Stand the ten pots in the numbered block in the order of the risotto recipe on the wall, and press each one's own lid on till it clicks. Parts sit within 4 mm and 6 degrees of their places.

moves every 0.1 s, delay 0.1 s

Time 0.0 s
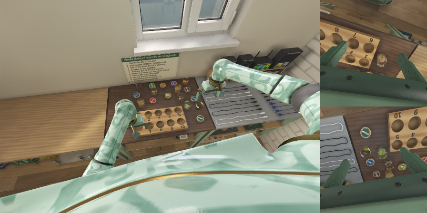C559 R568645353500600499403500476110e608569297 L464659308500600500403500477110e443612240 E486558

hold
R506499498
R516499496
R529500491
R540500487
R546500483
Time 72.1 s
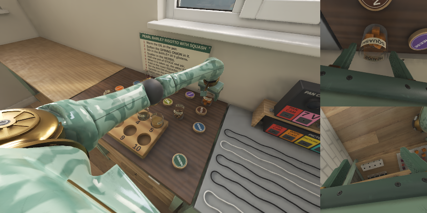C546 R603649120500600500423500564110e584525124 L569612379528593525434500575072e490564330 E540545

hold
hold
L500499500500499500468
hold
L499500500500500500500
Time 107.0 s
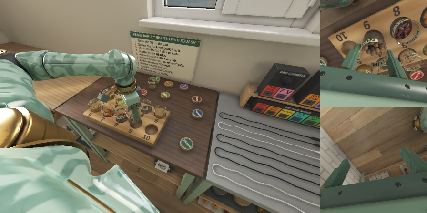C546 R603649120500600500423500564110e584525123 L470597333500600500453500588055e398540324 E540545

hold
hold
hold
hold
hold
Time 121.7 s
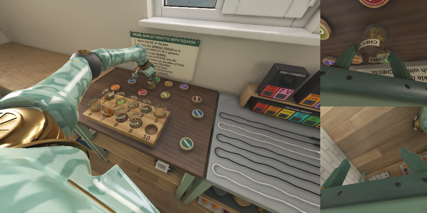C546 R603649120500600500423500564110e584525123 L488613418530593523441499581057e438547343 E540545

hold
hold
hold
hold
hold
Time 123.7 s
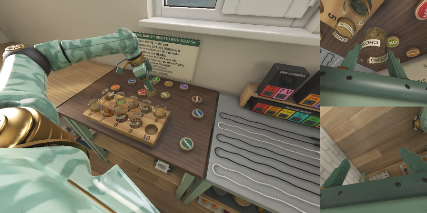C546 R603649120500600500423500564110e584525123 L489587366537593502497500600056e406539331 E540545

L502495446500517500500
L502497446499516500500
L502501446499516500500
L501506447499516500500
L501515453499515500500
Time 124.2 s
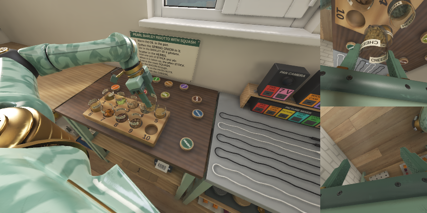C546 R603649120500600500423500564110e584525123 L490586338536593491526499597056e400539326 E540545

L501522463499513500500
L500524478499509500500
L500520489
L500511496500501500500
hold
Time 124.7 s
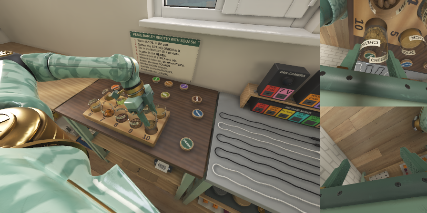C546 R603649120500600500423500564110e584525123 L490597324534593484541500591056e399541325 E540545

hold
hold
hold
hold
hold
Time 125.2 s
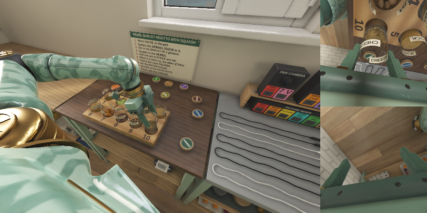C546 R603649120500600500423500564110e584525123 L490597324534593484541500591055e399541325 E540545

hold
hold
hold
hold
hold
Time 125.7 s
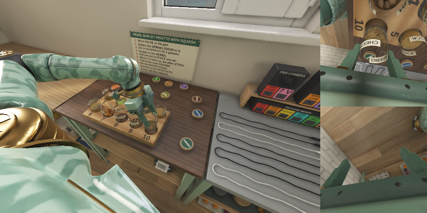C546 R603649120500600500423500564110e584525123 L490597324534593484541500591055e399541325 E540545

hold
hold
hold
hold
hold
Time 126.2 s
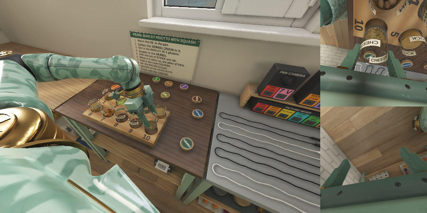C546 R603649120500600500423500564110e584525123 L490597324534593484541500591055e399541325 E540545

hold
hold
hold
hold
hold
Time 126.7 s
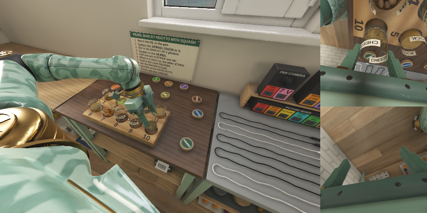C546 R603649120500600500423500564110e584525123 L490597324534593484541500591055e399541325 E540545

hold
hold
hold
hold
hold
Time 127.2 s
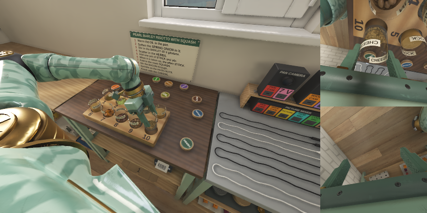C546 R603649120500600500423500564110e584525123 L490597324534593484541500591055e399541325 E540545

hold
hold
hold
hold
hold
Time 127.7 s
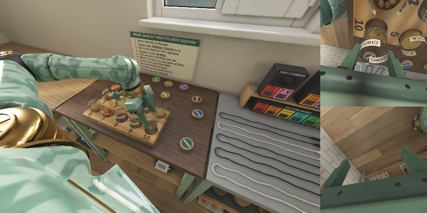C546 R603649120500600500423500564110e584525123 L490597324534593484541500591055e399541325 E540545

hold
hold
hold
hold
hold
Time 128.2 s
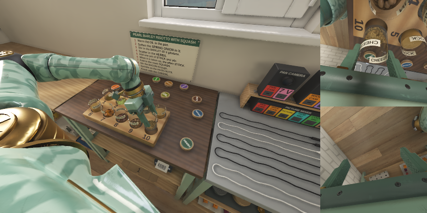C546 R603649120500600500423500564110e584525123 L490597324534593484541500591055e399541325 E540545

hold
hold
hold
hold
hold
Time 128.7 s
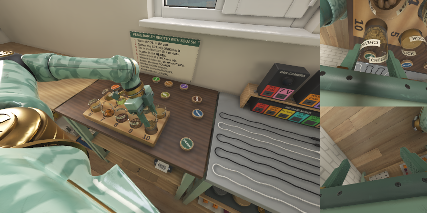C546 R603649120500600500423500564110e584525123 L490597324534593484541500591055e399541325 E540545

hold
hold
hold
hold
hold
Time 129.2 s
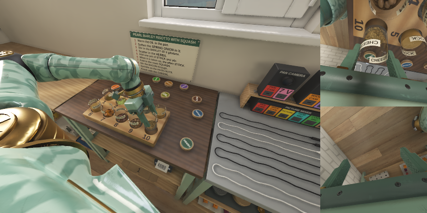C546 R603649120500600500423500564110e584525123 L490597324534593484541500591055e399541325 E540545

hold
hold
L500505499
L501510499
L501513499
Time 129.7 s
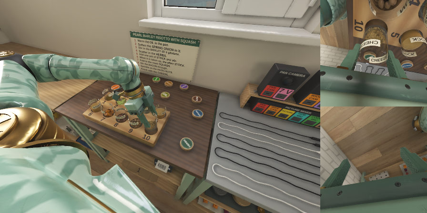C546 R603649120500600500423500564110e584525124 L490598324534593485541500591055e400541325 E540545

L500515499
L500515500
L499515500
L499513500
L500510500
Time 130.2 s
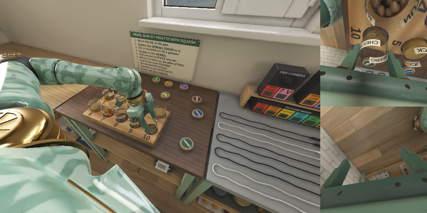C546 R603649120500600500423500564110e584525123 L491606324534593484541500591055e401543326 E540545

L500505500
hold
hold
hold
hold
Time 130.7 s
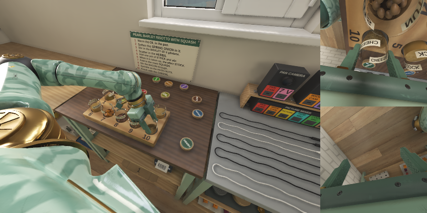C546 R603649120500600500423500564110e584525124 L491608324535592485541500591055e401543326 E540545

hold
hold
hold
hold
hold
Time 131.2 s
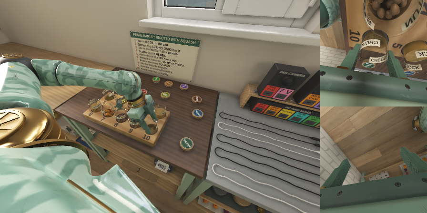C546 R603649120500600500423500564110e584525124 L491608324535592485541500591055e401543326 E540545

hold
hold
L500502500500500501513
L500501500
L500491500500499501500
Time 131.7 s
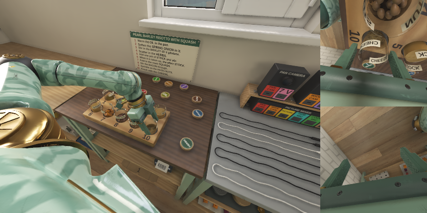C546 R603649120500600500423500564110e584525124 L491608324534593485541500591068e401543326 E540545

L500480500500496501500
L500472500501491503500
L500468500501486505500
L503466501501484505500
L508468500501483505504
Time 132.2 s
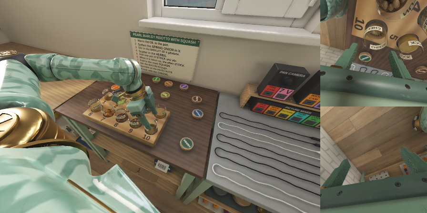C546 R603649120500600500423500564110e584525124 L491596324531595491527500596068e401541326 E540545

L517475499501483506500
L525484498500483506500
L530494497500483505500e544487524
L531503495500483505500e546489522
L530507493499483506500
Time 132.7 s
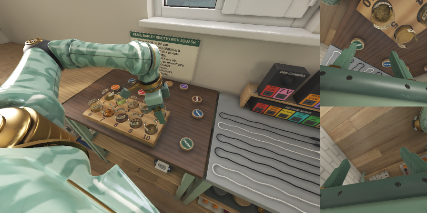C546 R603649120500600500423500564110e584525123 L502587323523597501495500600072e416536336 E540545

L530508490499483506500
L529508488499483505500
L528509486499483504500
L527510484498483504500
L525512483498483505500
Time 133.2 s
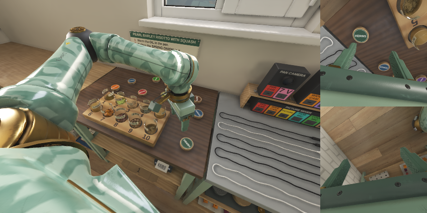C546 R603649120500600500423500564110e584524123 L518592317511599505465499594072e443531344 E540545

L522516484497483505500
L517522486497483504500
L510528490497483504500
L504530495497485503500
L501527498498490502500
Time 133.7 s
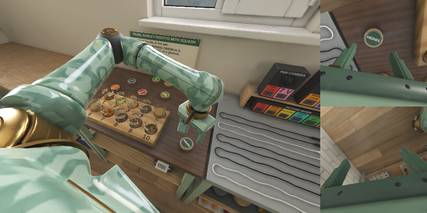C546 R603649120500600500423500564110e584524123 L527603310500600502437499578072e464532343 E540545

L499522499499495501500
L499512500
hold
hold
hold
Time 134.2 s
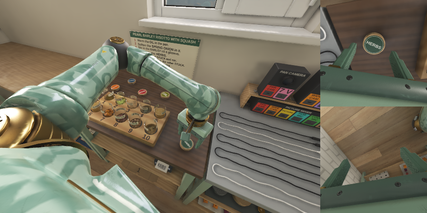C546 R603649120500600500423500564110e584524123 L527611310499600500432499573072e466538343 E540545

hold
hold
hold
hold
hold
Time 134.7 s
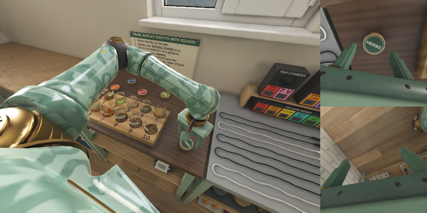C546 R603649120500600500423500564110e584524123 L527611310499600500432499573072e466537343 E540545

hold
hold
hold
hold
hold
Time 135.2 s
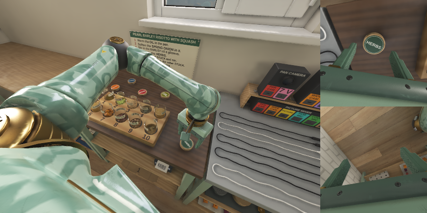C546 R603649120500600500423500564110e584524123 L527611310499600500432499573072e466537343 E540545

hold
hold
hold
hold
hold
hold
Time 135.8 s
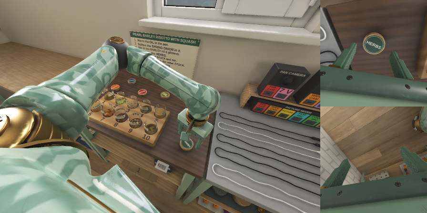C546 R603649120500600500423500564110e584524123 L527611310499600500432499573072e466537343 E540545

hold
hold
hold
hold
hold
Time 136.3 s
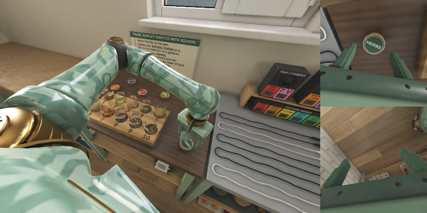C546 R603649120500600500423500564110e584524123 L527611310499600500432499573072e466537343 E540545

hold
hold
L500505500500500499500
L501510501500500498500
L500515502
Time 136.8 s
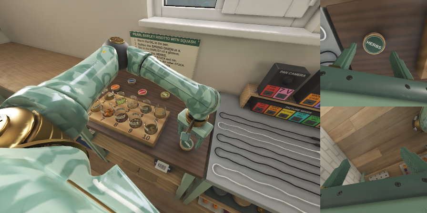C546 R603649120500600500423500564110e584524123 L527612310499600500432500573072e466538343 E540545

L500518501
L500517500
L500513500
L500507500
L499503500
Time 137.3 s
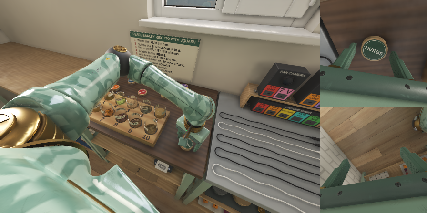C546 R603649120500600500423500564110e584524123 L527620310501600500432500573072e466544343 E540545

L500501500
hold
hold
L499499500500500500468
hold
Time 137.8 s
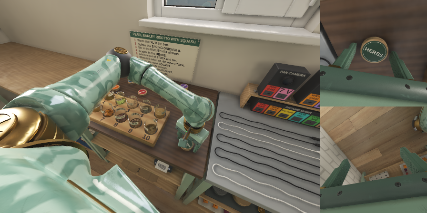C546 R603649120500600500423500564110e584524123 L527621310501600500432500573072e466545343 E540545

hold
hold
hold
hold
hold
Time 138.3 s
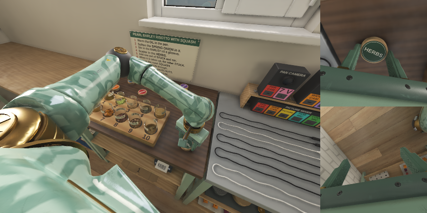C546 R603649120500600500423500564110e584524123 L527621310501600500432500573054e466545343 E540545

hold
hold
L499489501
L496477503
L489467509
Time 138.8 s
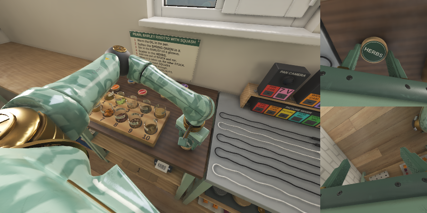C546 R603649120500600500423500564110e584524123 L527618311501600500432500573054e465543343 E540545

L481462517
L473464525
L467469530
L464475532
L463480534
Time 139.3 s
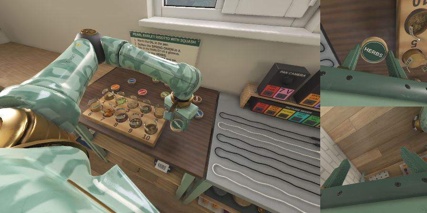C546 R603649120500600500423500564110e584524123 L514600322501600500432501573054e448533344 E540545

L462484535
L461486536500499501500
L460488536
L461490536
L461492536
